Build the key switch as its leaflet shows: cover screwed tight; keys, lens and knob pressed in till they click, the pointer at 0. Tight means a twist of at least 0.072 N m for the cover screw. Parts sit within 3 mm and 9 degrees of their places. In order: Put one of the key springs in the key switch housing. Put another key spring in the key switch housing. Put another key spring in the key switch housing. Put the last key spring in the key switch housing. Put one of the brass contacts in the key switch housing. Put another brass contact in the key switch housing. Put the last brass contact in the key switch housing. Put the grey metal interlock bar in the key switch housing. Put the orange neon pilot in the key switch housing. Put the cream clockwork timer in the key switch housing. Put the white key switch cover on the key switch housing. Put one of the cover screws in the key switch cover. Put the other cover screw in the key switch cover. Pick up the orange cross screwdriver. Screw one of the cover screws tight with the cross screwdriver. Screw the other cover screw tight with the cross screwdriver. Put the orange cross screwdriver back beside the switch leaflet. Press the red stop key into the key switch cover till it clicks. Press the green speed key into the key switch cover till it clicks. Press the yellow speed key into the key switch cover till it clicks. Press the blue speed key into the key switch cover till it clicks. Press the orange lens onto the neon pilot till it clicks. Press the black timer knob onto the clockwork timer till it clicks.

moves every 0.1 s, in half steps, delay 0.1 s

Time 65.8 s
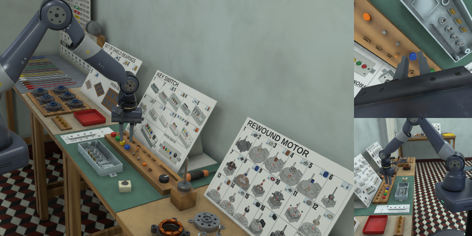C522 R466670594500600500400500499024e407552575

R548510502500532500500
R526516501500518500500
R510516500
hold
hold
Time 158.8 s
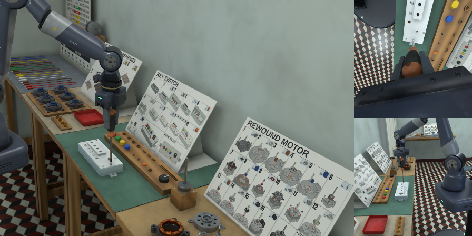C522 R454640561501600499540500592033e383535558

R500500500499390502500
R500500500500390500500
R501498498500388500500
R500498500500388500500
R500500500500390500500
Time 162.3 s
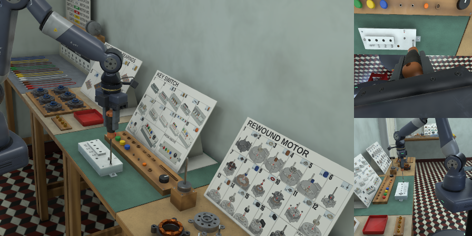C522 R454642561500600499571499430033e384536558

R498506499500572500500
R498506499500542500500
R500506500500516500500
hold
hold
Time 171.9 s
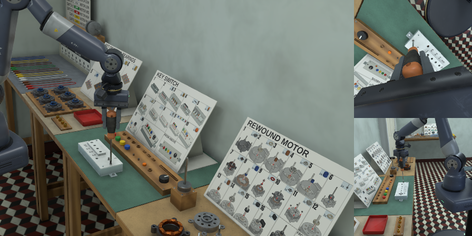C522 R455642561500600499400500504033e385536558

R498504499500614500500
R498504499500614500500
R498504499500612500500
R498504499500612500500
R498504499500614500500
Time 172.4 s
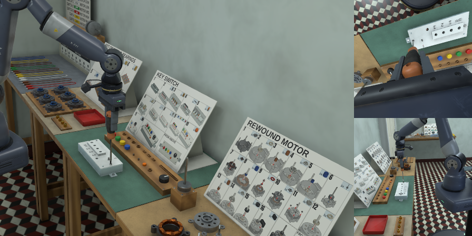C522 R454642561500600499453501588033e385536558

R498504499500614500500
R497504500500612500500
R497504500500612500500
R497504500500612500500
R498504499500612500500
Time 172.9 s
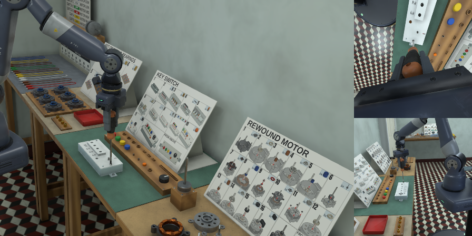C522 R454642561500600499554500584033e384536558

R497504500500612500500
R497504500500614500500
R497504500500614500500
R500504500500614500500
R500504500500614500500
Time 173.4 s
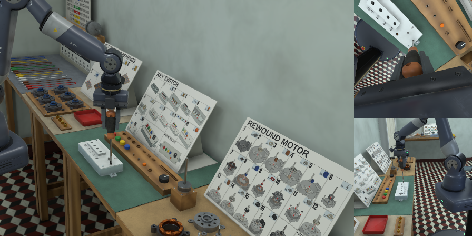C522 R454642561500600500600500496033e384536558

R500504500500612500500
R498504499500610500500
R498504499500592500500
R497504500500572500500
R499504502500542500500
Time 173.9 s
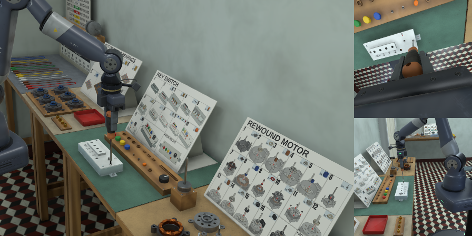C522 R454642561500600500551500414033e384536558

R500504500500516500500
hold
hold
R498496499
R497490500500496500500
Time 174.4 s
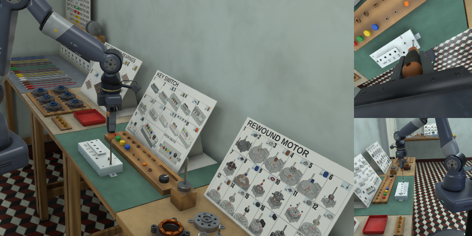C522 R454642561501600500534500406033e384536558

R497488500500472500500
R500492500500442500500
R500498500500414500500
R498500499500394500500
R498498499500386500500
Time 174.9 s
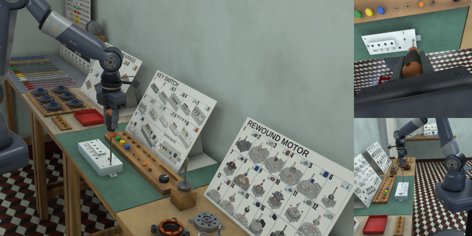C522 R454641561500600500575500434033e383535558

R498498499500386500500
R498500499500384500500
R498500499500384500500
R501498498500384500500
R501498498500386500500
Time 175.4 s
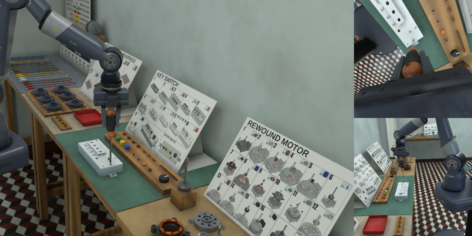C522 R454641561500600500593500537033e383535558

R500500500500386500500
R500500500498384499500
R500498500498384499500
R500498500500388500500
R500498500499404502500
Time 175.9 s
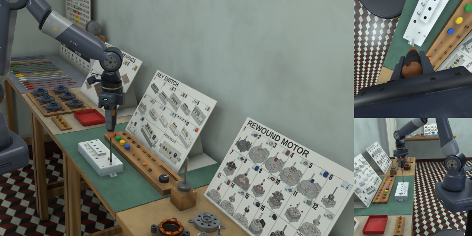C522 R454641561501600499511501599033e383535558

R500500500499426502500
R500500500500458500500
hold
R498498499500498500500
hold
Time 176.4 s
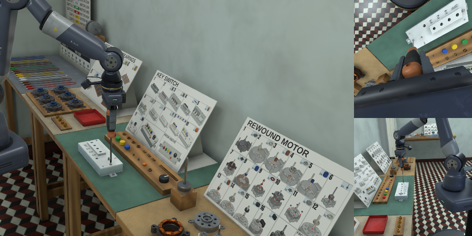C522 R454641561500600499466501594033e384535558

hold
R500502500
R500504500
R500508500
R500510500500504500500
R498508499500526500500
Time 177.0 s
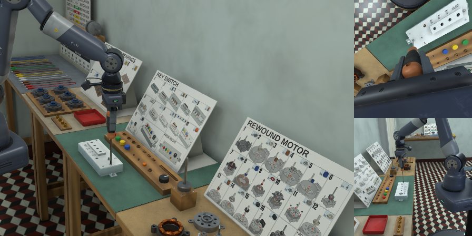C522 R455642561500600499466501594033e384536558

R498506499500554500500
R497506500500582500500
R497506500500600500500
R497506500500606500500
R497506500500608500500
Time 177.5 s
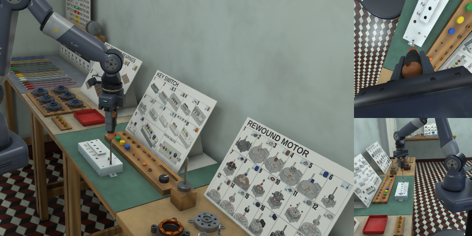C522 R454642561500600499533501595033e385536558

R497506500500608500500
R497506500500610500500
R497506500500610500500
R497506500500606500500
R499506502500590500500
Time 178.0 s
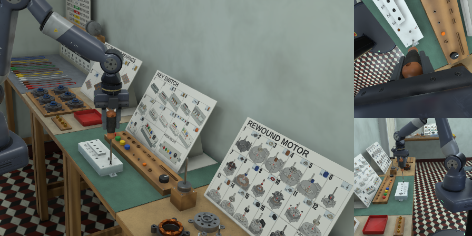C522 R454642561500600499597500522033e385536558

R499506502500572500500
R499506502500540500500
R498506499501516498500
hold
hold
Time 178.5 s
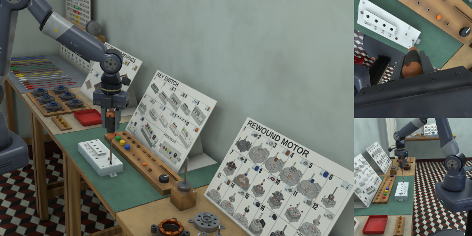C522 R454642561500600500598499480033e384536558

R500494500
R500482497
R497468483503504500500
R496458465507508497500
R489480443511510498500
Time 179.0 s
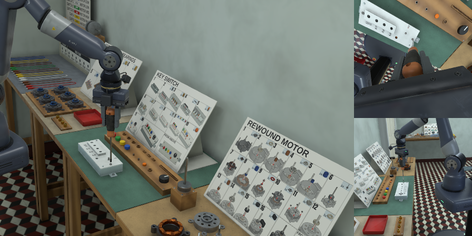C522 R454638559501600501598499478033e382535557

R489506426518512496500
R491516420530512492500
R491516423544512487500
R490516421552514483500
R493518424554514480500
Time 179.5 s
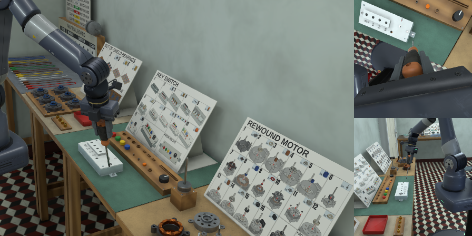C522 R451640539510595529594500467033e380535547

R500532434562514475500
R509546450567514472500
R515558469563510471500
R521564488554504472500
R527570504550502474500
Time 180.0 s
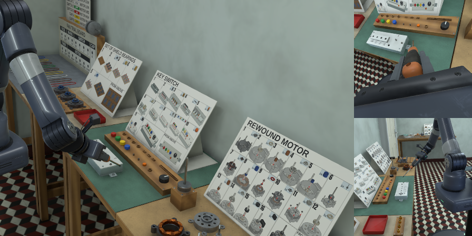C522 R453652525535558573590500457033e392548519

R528574513550502474500
R529576518549502476500
R526576519545502478500
R518574516533502484500
R510568510521502491500
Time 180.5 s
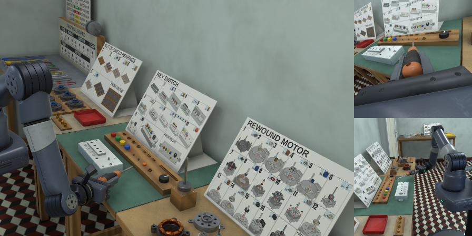C522 R460673528544512589590499455033e410584499

R504548505
R500532503
R499514502
R499504502500500500500
hold
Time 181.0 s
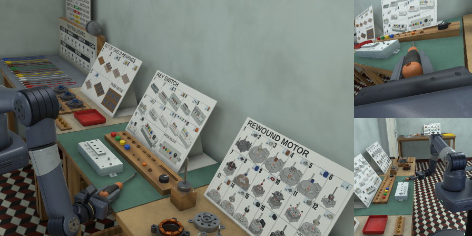C522 R461683529545505589589500455033e414600496

hold
hold
hold
R498498503
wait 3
R499500502501500498517
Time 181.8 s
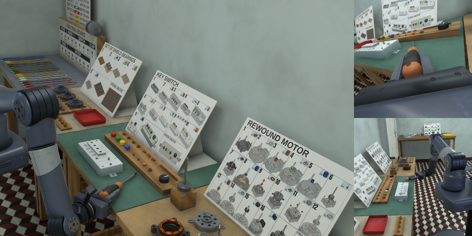C522 R461683529545505589589500455033e414600496

hold
R499498502500500500500
hold
R499498502496500502500
R499500502492500504500
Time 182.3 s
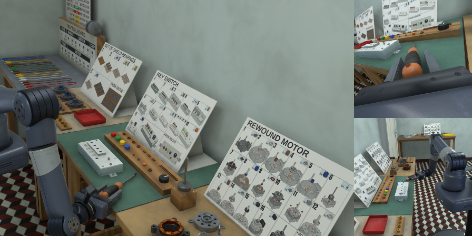C522 R461683529545505589589500455050e414600496

R498498499484500508500
R498496499474500513500
R498496499464500516500
R498498499458500521500
R498500499454500524500
